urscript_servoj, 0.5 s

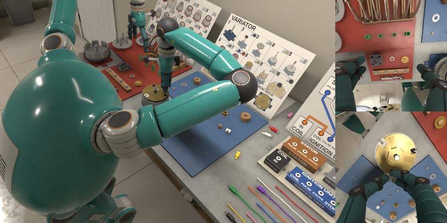R joints 124 51 -65 120 -69 96 -131, 356 -39 1003, 0 0 -100, 64 77 0, 8, tips 0 -13 145, 12 8 145, -12 15 146. L joints 134 87 -85 117 -64 94 -36, 419 244 1030, 0 0 -100, -10 -100 0, 110, tips 0 64 145, 12 -63 147, -12 -63 147. Torso joints 397. Base. Camera -118 -645 1644, 44 55 -71, 80 -60 4
servoj([2.1644, 0.8939, -1.1403, 2.0979, -1.2013, 1.6719, -2.2948]) # right
rq_move(239) # right
set_thumb([0.000, -0.013, 0.145]) # right
set_index([0.012, 0.008, 0.145]) # right
set_middle([-0.012, 0.015, 0.146]) # right
servoj([2.3374, 1.5172, -1.4877, 2.0478, -1.1166, 1.6480, -0.6322]) # left
rq_move(33) # left
set_thumb([0.000, 0.064, 0.145]) # left
set_index([0.012, -0.063, 0.147]) # left
set_middle([-0.012, -0.063, 0.147]) # left
set_torso([0.397])
set_base([0.000, 0.000, 0.0000])

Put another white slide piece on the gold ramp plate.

servoj([2.1336, 0.8848, -1.1330, 2.1117, -1.2258, 1.6668, -2.3884]) # right
rq_move(255) # right
set_thumb([0.000, -0.010, 0.143]) # right
set_middle([-0.012, 0.009, 0.144]) # right
rq_move(31) # left
set_thumb([0.000, 0.065, 0.146]) # left
